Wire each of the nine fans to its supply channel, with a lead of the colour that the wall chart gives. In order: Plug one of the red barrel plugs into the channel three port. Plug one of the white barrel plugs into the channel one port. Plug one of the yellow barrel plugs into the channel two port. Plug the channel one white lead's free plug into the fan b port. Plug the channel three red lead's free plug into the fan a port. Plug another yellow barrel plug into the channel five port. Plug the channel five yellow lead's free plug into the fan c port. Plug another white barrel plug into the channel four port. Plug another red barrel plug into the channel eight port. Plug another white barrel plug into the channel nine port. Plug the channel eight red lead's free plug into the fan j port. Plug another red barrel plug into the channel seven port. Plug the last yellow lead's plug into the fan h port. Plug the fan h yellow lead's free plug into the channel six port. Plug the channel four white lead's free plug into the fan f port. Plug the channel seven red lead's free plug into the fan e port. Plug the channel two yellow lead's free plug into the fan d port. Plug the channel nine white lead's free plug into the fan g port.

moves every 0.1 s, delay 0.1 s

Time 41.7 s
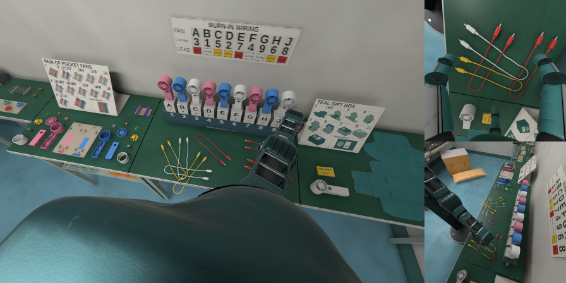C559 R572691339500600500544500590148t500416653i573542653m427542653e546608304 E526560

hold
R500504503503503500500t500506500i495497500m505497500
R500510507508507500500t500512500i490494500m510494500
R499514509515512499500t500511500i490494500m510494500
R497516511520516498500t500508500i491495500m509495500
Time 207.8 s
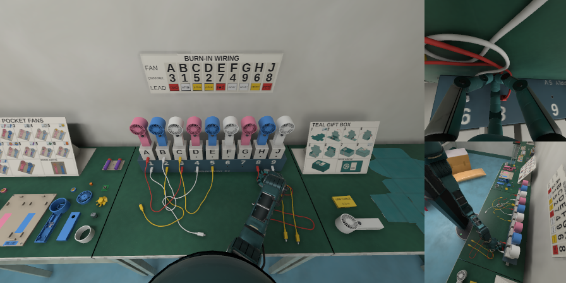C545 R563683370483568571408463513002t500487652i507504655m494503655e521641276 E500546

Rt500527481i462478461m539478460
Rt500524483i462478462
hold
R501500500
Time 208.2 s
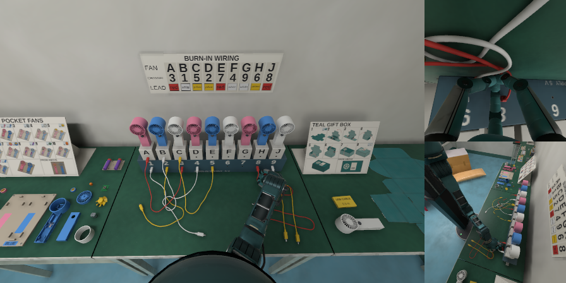C545 R563684370483568571408463513000t500494649i505503653m495503654e521641276 E500546

R502500497
R502501494
R502501491
R503500488
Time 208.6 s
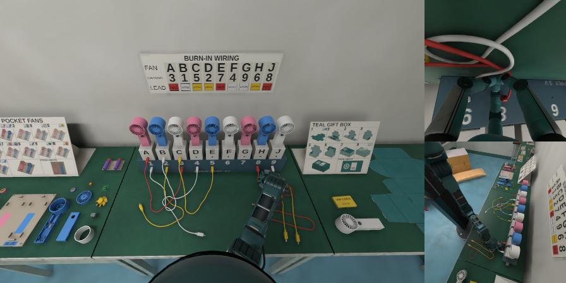C545 R563684369483568571408463513000t500494649i505503653m495503654e521641274 E500546

R504500486
R503501486
R502501487
R501501489
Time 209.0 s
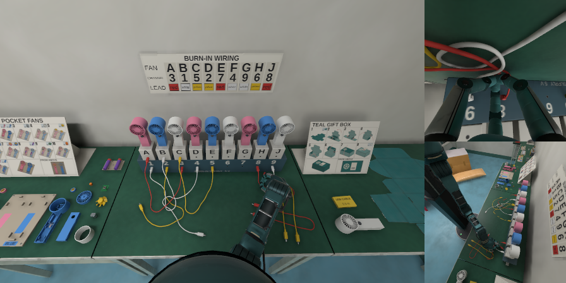C545 R565684363483568571408464513000t500494649i505503653m495503654e520643271 E500546

R501501491
R500500494
R500500497
hold
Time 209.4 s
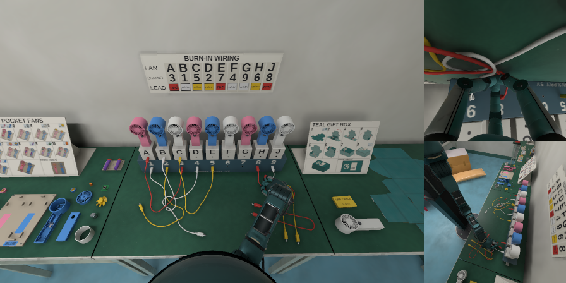C545 R565684360483568571408463513000t500494649i505503653m495503654e520644268 E500546

hold
R500502499
hold
R501502495
R501502491
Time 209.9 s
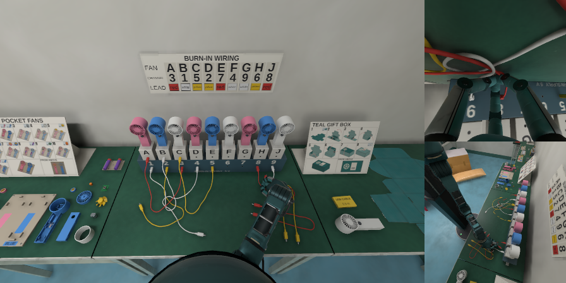C545 R565684360483568571408463513000t500494649i505503653m495503654e519644268 E500546

R500502488
R500502486
R500502487
R500502490
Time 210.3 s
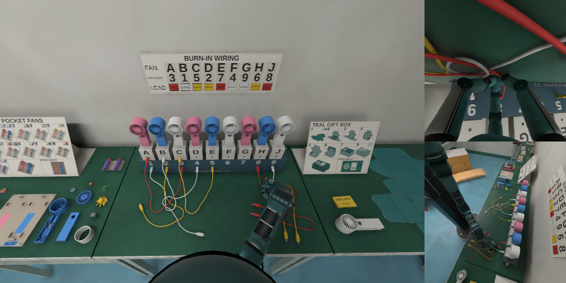C545 R565684356483568571408463513000t500494649i505503653m495503654e518645265 E500546

R500502494
hold
hold
R500499498t500522484i463479463m538478461
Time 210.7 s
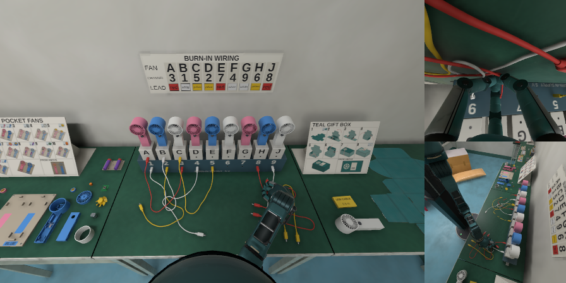C545 R565684354483568571408463513000t500494649i505503653m495503654e518646264 E500546

R500496499t500514491i473484476m528484474
R500492501497502500500t500497499i495497492m505497491
R500487503495506499500t500485503i512507499m487507498
R500482505493509499500t500484504i514508500m486508500
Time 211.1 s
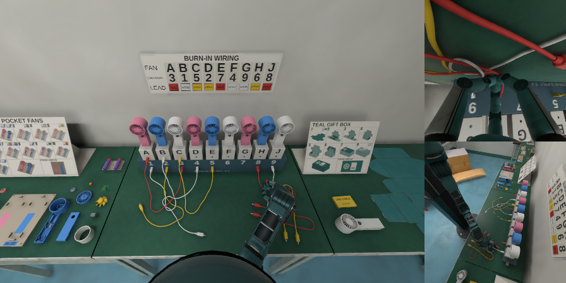C545 R565682353484570570408464515000t500493649i506503652m495503653e518646264 E500546

R500480508491511499500m487507502
R502481512490513499500
R503484514490513500500
R503488514491511500500
